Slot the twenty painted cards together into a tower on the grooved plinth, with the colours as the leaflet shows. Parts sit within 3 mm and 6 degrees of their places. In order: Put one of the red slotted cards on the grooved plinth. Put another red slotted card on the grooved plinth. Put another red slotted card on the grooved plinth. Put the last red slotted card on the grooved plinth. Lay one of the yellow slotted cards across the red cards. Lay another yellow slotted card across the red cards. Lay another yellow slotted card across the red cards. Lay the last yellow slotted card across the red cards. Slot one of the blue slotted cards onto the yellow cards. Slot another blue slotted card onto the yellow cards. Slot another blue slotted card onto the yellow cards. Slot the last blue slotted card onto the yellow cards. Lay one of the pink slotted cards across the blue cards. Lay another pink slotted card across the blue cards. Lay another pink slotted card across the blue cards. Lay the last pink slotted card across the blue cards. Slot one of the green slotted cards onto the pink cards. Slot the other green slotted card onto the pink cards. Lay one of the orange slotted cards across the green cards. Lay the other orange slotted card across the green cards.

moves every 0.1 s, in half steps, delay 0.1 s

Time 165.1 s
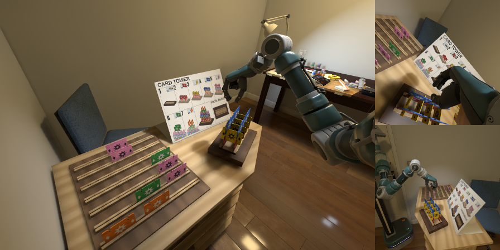C534 R549573403502600501420501559017t515531624i524562625m507563625r490540566l479539559e603573334

hold
hold
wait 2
R495498496
R487498496
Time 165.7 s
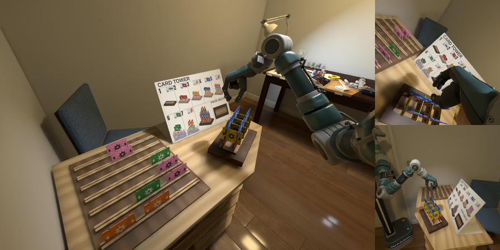C534 R549573403502600501420501559017t515531624i524562625m507563625r490540566l479539560e603572334

R478500495
R470500494
R461500491499498502500
R453500491e479500512
